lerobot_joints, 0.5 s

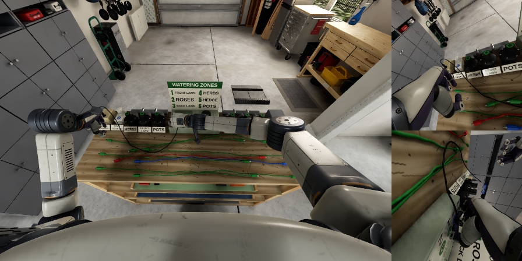R joints 65 14 -97 75 25 -16 -16, 640 105 938, 78 12 -62, -16 99 0, 8, tips 17 31 107, 18 63 108, 6 44 74, -10 40 67, -22 39 60. L joints 8 30 19 121 27 -97 21, 481 409 1049, 4 -10 -99, -93 -37 0, 10, tips 17 -29 107, 17 -65 108, 6 -43 74, -10 -40 66, -22 -39 60. Torso joints 819. Base. Head 0 53. Camera 124 0 1522, 60 0 -80, 0 -100 0
{"right_j1.pos": 65.2, "right_j2.pos": 14.1, "right_j3.pos": -97.2, "right_j4.pos": 74.9, "right_j5.pos": 25.2, "right_j6.pos": -16.3, "right_j7.pos": -15.5, "right_grip.pos": 8, "right_thumb_x.pos": 17.4, "right_thumb_y.pos": 30.9, "right_thumb_z.pos": 106.6, "right_index_x.pos": 17.6, "right_index_y.pos": 63.5, "right_index_z.pos": 107.9, "right_middle_x.pos": 6.1, "right_middle_y.pos": 43.6, "right_middle_z.pos": 74.2, "right_ring_x.pos": -9.9, "right_ring_y.pos": 39.9, "right_ring_z.pos": 66.6, "right_little_x.pos": -21.6, "right_little_y.pos": 39.0, "right_little_z.pos": 60.1, "left_j1.pos": 7.5, "left_j2.pos": 29.9, "left_j3.pos": 18.7, "left_j4.pos": 121.2, "left_j5.pos": 26.9, "left_j6.pos": -96.8, "left_j7.pos": 21.1, "left_grip.pos": 11, "left_thumb_x.pos": 17.4, "left_thumb_y.pos": -29.0, "left_thumb_z.pos": 106.8, "left_index_x.pos": 17.5, "left_index_y.pos": -65.0, "left_index_z.pos": 107.6, "left_middle_x.pos": 6.4, "left_middle_y.pos": -43.2, "left_middle_z.pos": 74.2, "left_ring_x.pos": -10.1, "left_ring_y.pos": -40.3, "left_ring_z.pos": 65.7, "left_little_x.pos": -21.6, "left_little_y.pos": -39.2, "left_little_z.pos": 59.8, "t1.pos": 819.1, "forward.pos": 0.0, "left.pos": 0.0, "turn_left.pos": 0.0, "pan.pos": -0.1, "tilt.pos": 53.0}

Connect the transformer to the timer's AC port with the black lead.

{"right_j1.pos": 64.8, "right_j2.pos": 13.8, "right_j3.pos": -97.3, "right_j4.pos": 74.1, "right_j5.pos": 25.1, "right_j6.pos": -15.7, "right_j7.pos": -15.6, "right_grip.pos": 0, "right_thumb_x.pos": 18.0, "right_thumb_y.pos": 35.5, "right_thumb_z.pos": 105.6, "right_index_x.pos": 19.0, "right_index_y.pos": 55.8, "right_index_z.pos": 106.7, "right_middle_x.pos": 5.8, "right_middle_y.pos": 43.8, "right_middle_z.pos": 73.6, "right_ring_x.pos": -9.9, "right_ring_y.pos": 40.0, "right_ring_z.pos": 66.7, "right_little_x.pos": -21.3, "right_little_y.pos": 39.2, "right_little_z.pos": 59.5, "left_j1.pos": 7.7, "left_j2.pos": 29.9, "left_j3.pos": 18.5, "left_j4.pos": 121.1, "left_j5.pos": 26.8, "left_j6.pos": -96.8, "left_j7.pos": 21.2, "left_grip.pos": 11, "left_thumb_x.pos": 17.5, "left_thumb_y.pos": -29.1, "left_thumb_z.pos": 106.8, "left_index_x.pos": 17.5, "left_index_y.pos": -64.5, "left_index_z.pos": 107.5, "left_middle_x.pos": 6.4, "left_middle_y.pos": -43.2, "left_middle_z.pos": 74.0, "left_ring_x.pos": -10.1, "left_ring_y.pos": -40.4, "left_ring_z.pos": 65.8, "left_little_x.pos": -21.4, "left_little_y.pos": -38.9, "left_little_z.pos": 59.4, "t1.pos": 818.9, "forward.pos": 0.0, "left.pos": 0.1, "turn_left.pos": 0.0, "pan.pos": 0.0, "tilt.pos": 53.0}
